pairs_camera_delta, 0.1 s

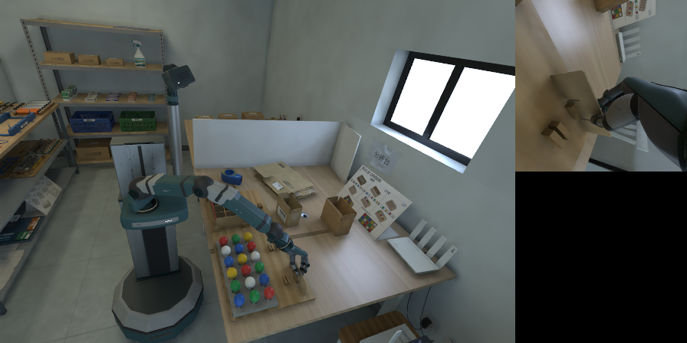R 189 453 1114, 8 100 1, 95 -8 31, 3, tips 15 38 124, 24 56 125, 6 55 125. Base. Camera 1761, 10 -86 -51

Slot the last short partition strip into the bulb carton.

position x=+0 y=+0 z=+0 rotation rx=+0.1 ry=+0.0 rz=-0.1 grip=-3 thumb thumb_x=+0 thumb_y=+3 thumb_z=+0 index index_x=+0 index_y=-5 index_z=+0 middle middle_x=+0 middle_y=-4 middle_z=+0 | base forward=+0 left=+0 turn_left=+0.0
